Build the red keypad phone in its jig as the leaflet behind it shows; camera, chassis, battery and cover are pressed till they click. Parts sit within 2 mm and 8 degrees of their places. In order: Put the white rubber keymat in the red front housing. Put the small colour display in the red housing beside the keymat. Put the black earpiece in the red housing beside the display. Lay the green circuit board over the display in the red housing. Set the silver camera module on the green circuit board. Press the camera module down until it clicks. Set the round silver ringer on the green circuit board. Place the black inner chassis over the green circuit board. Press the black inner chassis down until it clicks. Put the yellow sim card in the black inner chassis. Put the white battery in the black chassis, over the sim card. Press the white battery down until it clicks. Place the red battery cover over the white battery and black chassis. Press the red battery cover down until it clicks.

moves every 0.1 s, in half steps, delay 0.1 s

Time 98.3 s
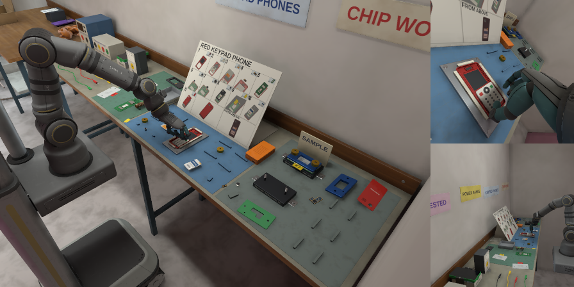C539 R465667463502599511589503455024t513514591i513565592m505537562e377578448

R513502499501430506500
R513502499502434504500
R513502499499434504500
R512502501499432504500
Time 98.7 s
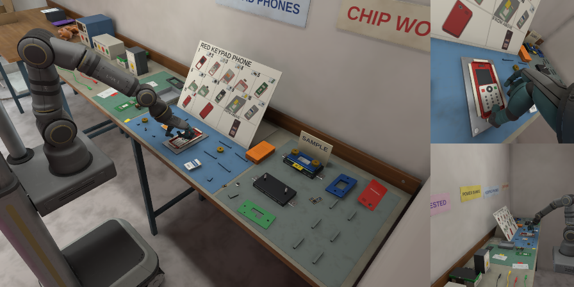C539 R467668463494599511599507488030t512510591i513569592m505537562e378578447

R512502503499430504500
R512502503499426504500
R512502503499426504500
R512502503499424504500
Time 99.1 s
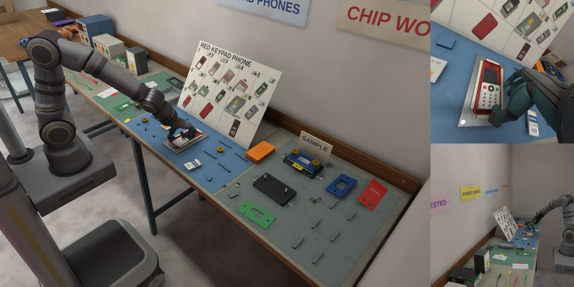C539 R468668462487599506595511531030t512510591i513569592m505537562e383579449

R512502503499430504500
R512504503499438504500
R511504502498454503500
hold
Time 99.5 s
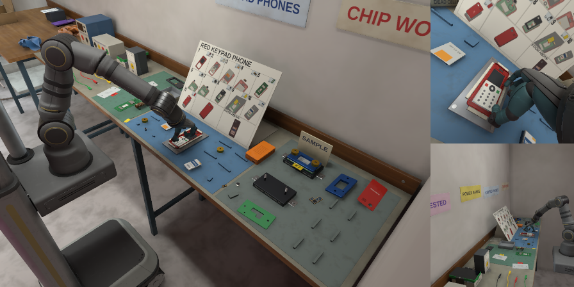C539 R470669463483599500576513564030t512510591i513569592m505537562e391581450

hold
hold
hold
R499504502
R496508502
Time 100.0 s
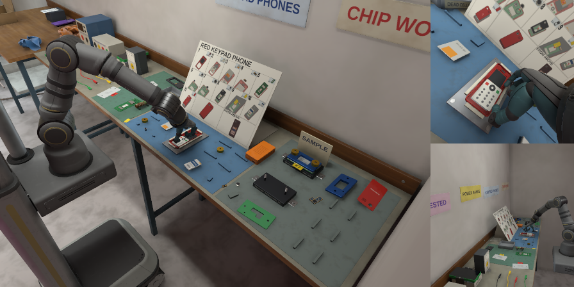C539 R471669463483598498570514570030t512510591i513569592m505537562e394582451

R496510502
R496512502
R499512502
R499512502
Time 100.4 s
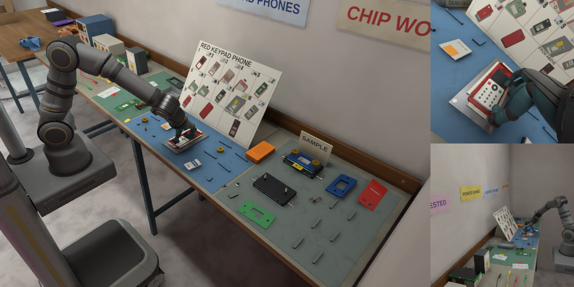C539 R470671463483598498570514570030t512510591i513569592m505537562e394582451

R498508499
R497504498
R495502497
hold
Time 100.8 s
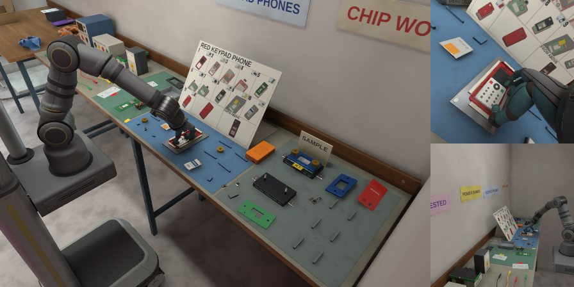C539 R470672463483598498570514570030t512510591i513569592m505537562e395583451

R496500499
R496500499
hold
hold
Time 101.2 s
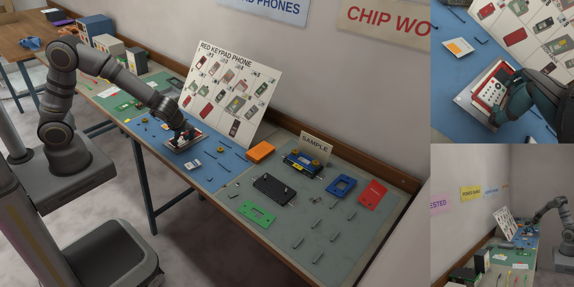C539 R469672463483598498570514570030t512510591i513569592m505537562e394582450

hold
hold
hold
hold
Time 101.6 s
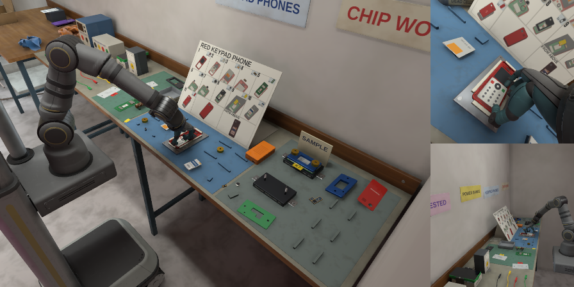C539 R468672463483598498570514570030t512510591i513569592m505537562e394582450

R502500501
R504500501
R503500502
R501500503
R496500502
hold
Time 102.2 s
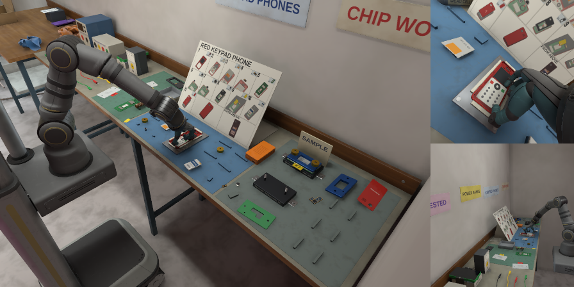C539 R469672463483598498570514570030t512510591i513569592m505537562e394582451

R497500501
hold
hold
R503498502t501495504i500505505
R504496505t501491510i500511512
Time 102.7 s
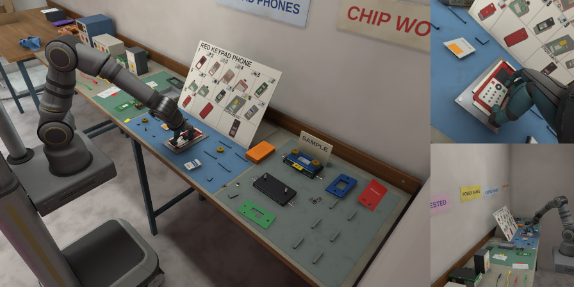C539 R468673463483598498570514570030t512510591i513569592m505537562e394582450

R504488505t500487512i500515512
R501486503500498500500t501486509i500516508
R497488501500498500500t502490504i501519501
R493488496501500498500t500495501i501514497
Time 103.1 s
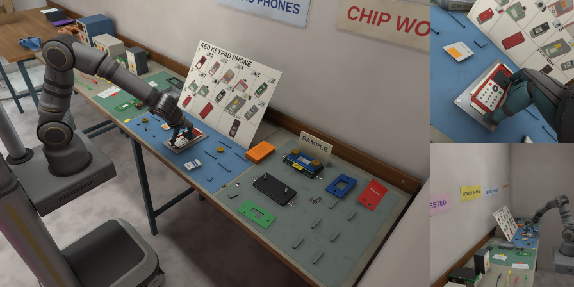C539 R468670463484599498570513570052t513494604i513581606m505537562e393582450

R490486491502500494500
R487490487503502492500i499501500
R488496489502502489500
R488498489502502489500i499500500
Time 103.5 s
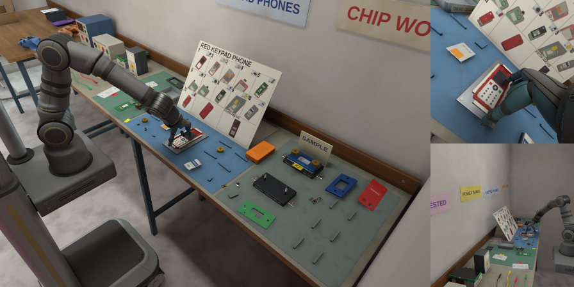C539 R467668462487599500571510570057t513492604i513587604m505537562e390580449

R490500491502500489500
R491500492503500492500
R494500494
R496500495502500497500
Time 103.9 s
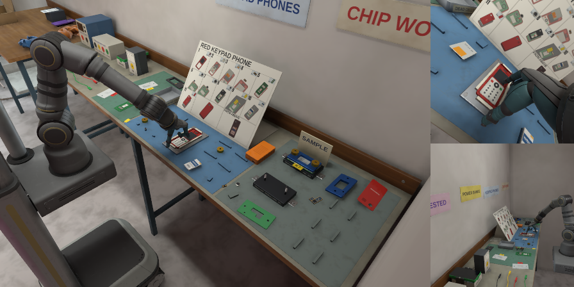C539 R465668460493600501572505570058t513492604i513587604m505537562e386579447

hold
hold
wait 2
R499506509
R495510514
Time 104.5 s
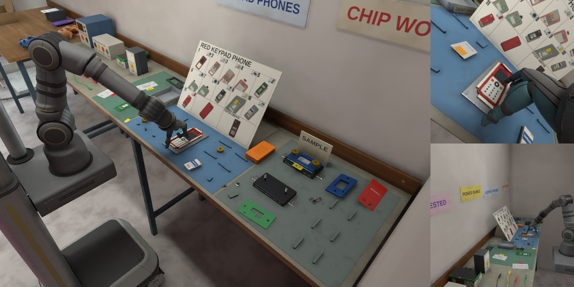C539 R465668460494600502572503570057t513492604i513587604m505537562e385579447

R494514516
R496512509
R495508504
R496504499
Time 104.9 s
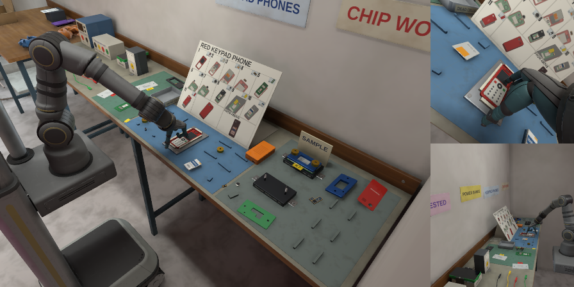C539 R464669462494600502572503570057t513492604i513587604m505537562e386579447

R497502498
R497500498
hold
R498500499
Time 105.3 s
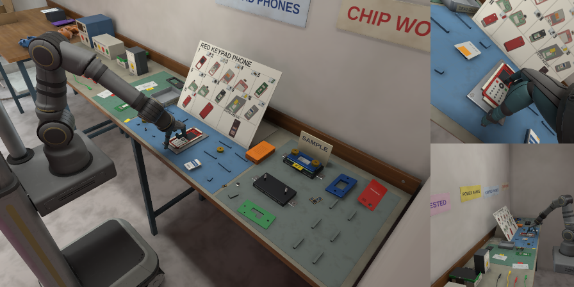C539 R463670462494600502572503570058t513492604i513587604m505537562e385579447

hold
hold
R500500500
R500498500t499505501i500497501
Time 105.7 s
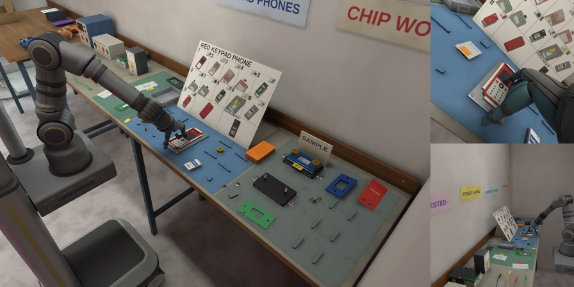C539 R463670461494600502572503570058t513492604i513587604m505537562e385579447

R499488502t500508498i500492499
R497478508t500512493i500488494
R491474528503502499500t500511488i500488489
R483478551504502501500t500512491i500490492
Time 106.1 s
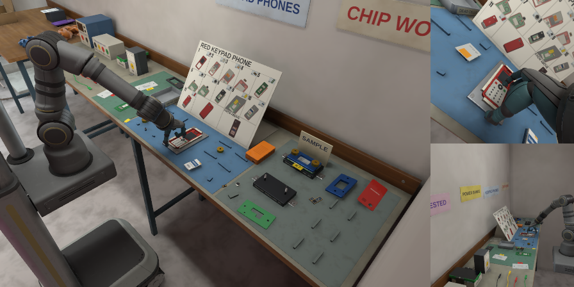C539 R463669462494600502572503570044t513500603i513578604m505537562e384579447

R474486574506504502500t501518497i502482496m500500498
R468492590t500500497i500499496m500500501
R469498592506502502500t500504498i501497499m501500500
R470500588506502502500t501515494i502486493m500500498
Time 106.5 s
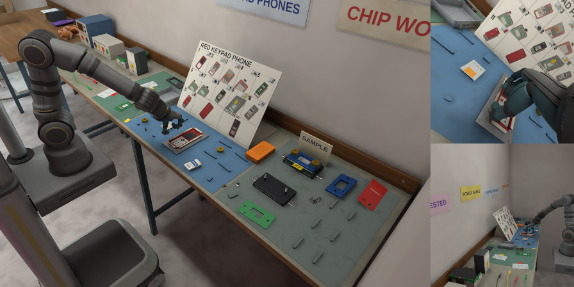C539 R458666474493600505573502568024t513514594i513564594m505537562e379578446

R476506575t499496498i500504498m500500501
R477510562504502501500i499508498m500500501
R484514545
R489516531
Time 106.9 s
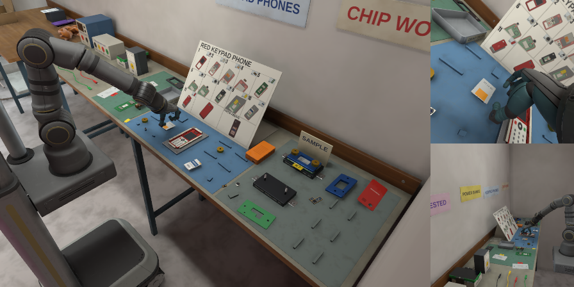C539 R454667486493599507574500568026t513512592i513567592m505537562e377577447

R496512517
hold
hold
hold
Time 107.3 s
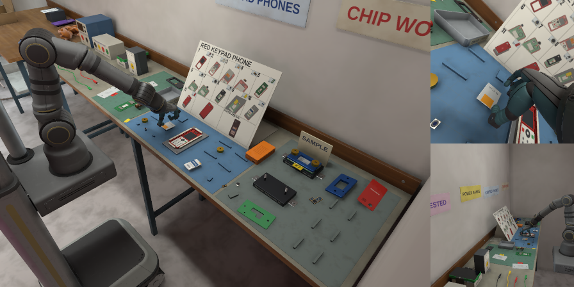C539 R453669489493599508574500567031t513509591i513569592m506537562e378578448

hold
hold
hold
R503500499
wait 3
R498506503
R494514508
R491524510
R491528510
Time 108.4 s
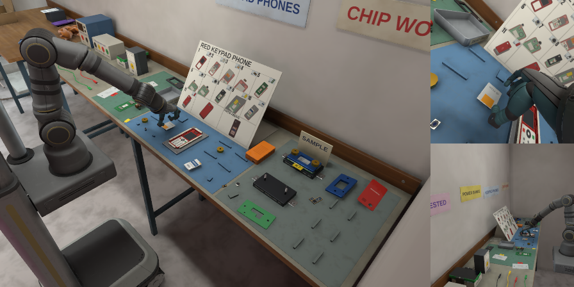C539 R453669489493599508574500567031t513509591i513569592m506537562e378578448

R493528507
R497522505
R499514502
hold
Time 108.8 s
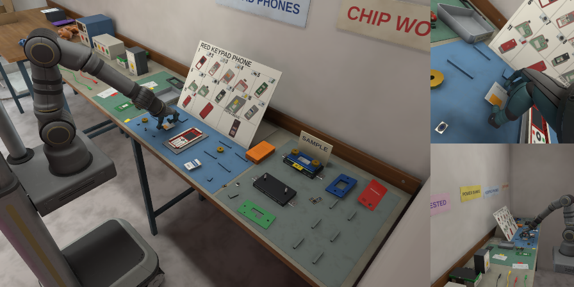C539 R452674491493599508574500568031t513509591i513569592m506537562e380578450

hold
hold
Rt500502499i500498500
Rt501504499i501495500
hold
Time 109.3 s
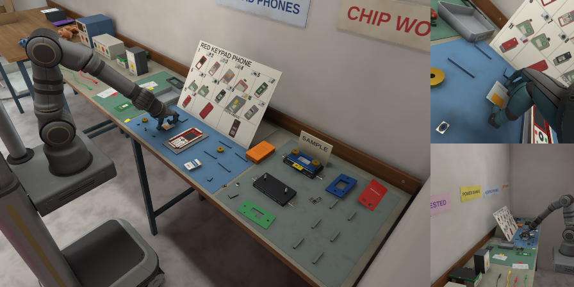C539 R452675491493599508574500567031t513510591i513569592m506537562e381578450

Rt501505500i501495500
Rt500501500i500499500
Rt500503500i500497499m500500498
Ri500496499m500500497
Rt500504499
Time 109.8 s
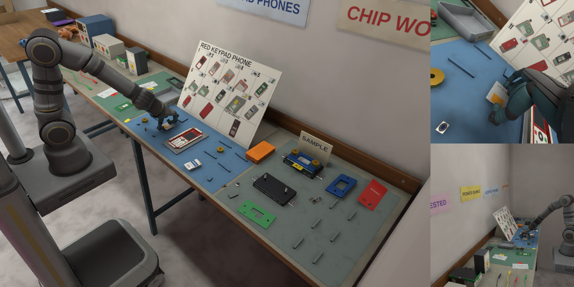C539 R452675491493599508574500568026t513512591i514565592m506537562e381578450

Rm500500497
Rm500500497
hold
Rm500500497
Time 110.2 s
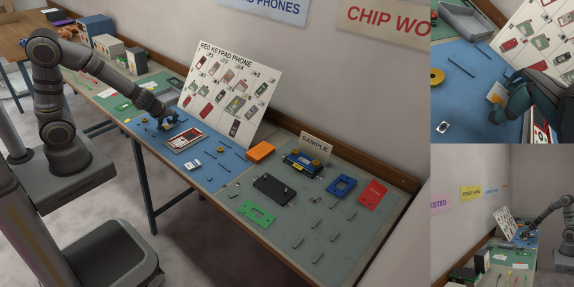C539 R452675491493599508574500568026t513513591i513566591m506537557e381578450

hold
R502496501
R504486501
R513476495
R527472482
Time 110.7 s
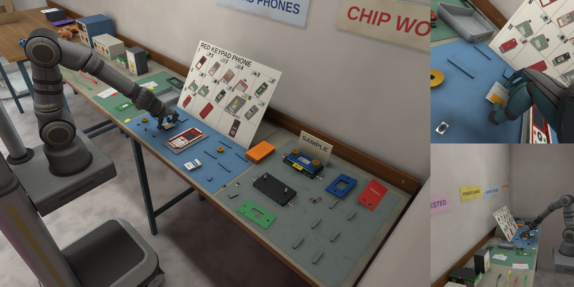C539 R452674491493599508574500568025t513513591i513566592m506537555e380578450

R548476465501500503500
R570486450
R582494442502500504500
R584500443503500502500
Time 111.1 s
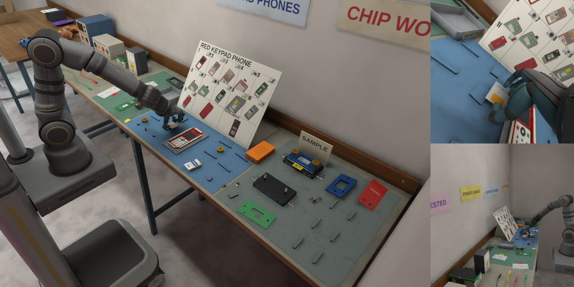C539 R460670485492599508574500567025t513513591i513566592m506537555e382578450

R576500448
R566502455502500501500
R551502464502500501500
R537504474
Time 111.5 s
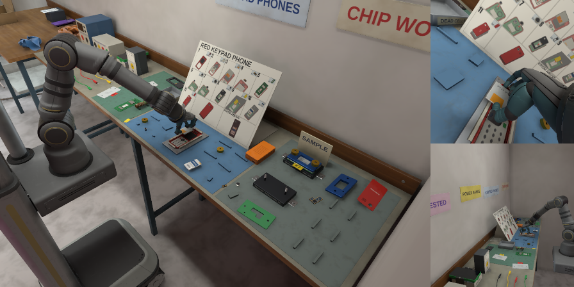C539 R472670477491599510574500568025t513513591i513566592m506537555e392582451

R523504484
R513504492
hold
hold
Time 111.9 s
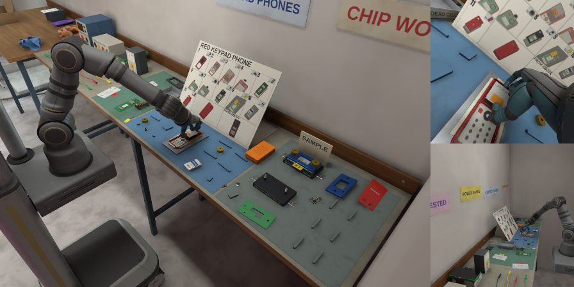C539 R476671474490599510574500568025t513513591i513566592m506537555e397583452

hold
R500504500505500503500
R500508500510500507500
R501512498510500507500
R501512498508500506500
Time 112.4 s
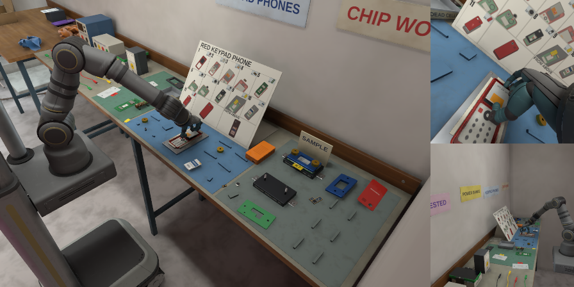C539 R476671474489599513574500568025t513513591i513566592m506537555e398584451

R500510500
R500508500
hold
hold
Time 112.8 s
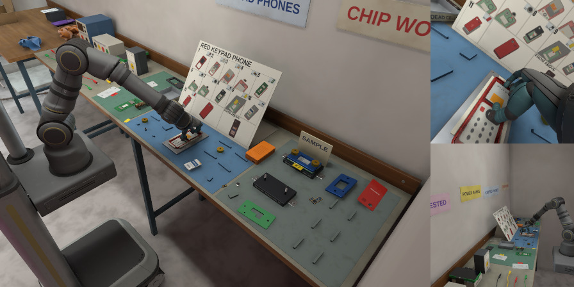C539 R476673474487598516574499567025t513513591i513566592m506537555e400585451

hold
Rt499502500i500497500
Rt500499500i500499500
Rt499499500i500501500
Rt499498500i500502500
Rt500497500i500503500
Ri500503500
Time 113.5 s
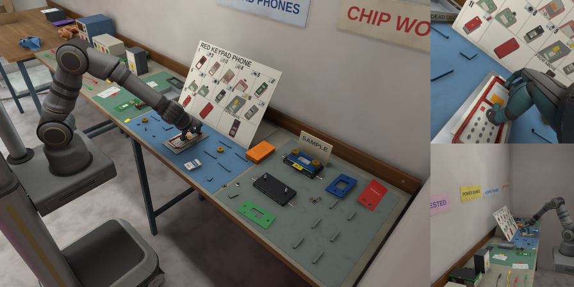C539 R476673474487598516574499567027t513512591i513567592m506537555e400585451

Rt500498501
hold
R502496501t500499500m500500503
R502490501m500500505
R503480499
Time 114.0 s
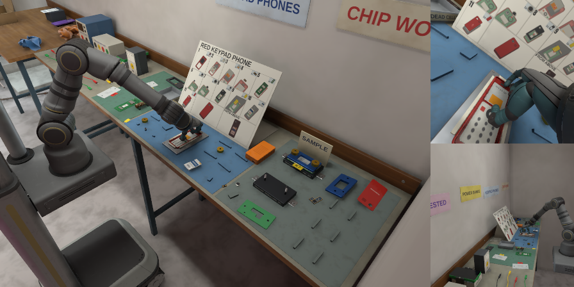C539 R476673474487598516574499567031t513510591i513569592m506537556e400585451

R504470498m500500504
R505466496
R506470494
R506478494
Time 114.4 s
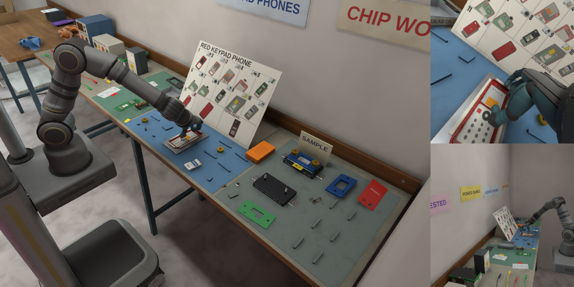C539 R476669473487598516574499568031t513509591i513569592m506537561e398584451

R503488495499500502500m500500501
hold
hold
hold
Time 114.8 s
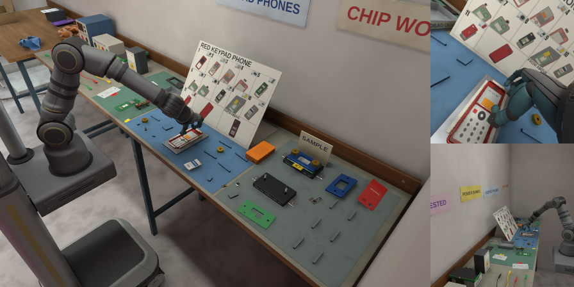C539 R477667473486598516574499568031t513509591i513569592m506536562e398584451

R503488495500502500500t500502500i500498500
R509478487498504499500t501508500i501492500
R516466470498508499500t501511500i501489500
R525464452497510498500i501492500
